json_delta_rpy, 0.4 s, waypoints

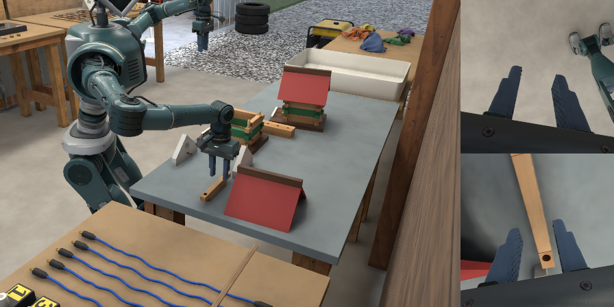R 420 -337 60, 0 0 -100, -87 50 0, 35. L 368 376 282, -1 0 -100, -50 -87 0, 35. Base. Camera 364 -1481 736, 7 88 -47, 100 -6 4

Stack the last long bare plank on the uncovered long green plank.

{"right": {"position": {"x": -0.5, "y": 0.6, "z": -38.8}, "rotation": {"roll": -0.5, "pitch": -0.1, "yaw": 0.0}}, "left": {"position": {"x": 0.1, "y": -0.1, "z": 0.2}}, "base": {"forward": 0.1, "left": 0.1, "turn_left": 0.0}}
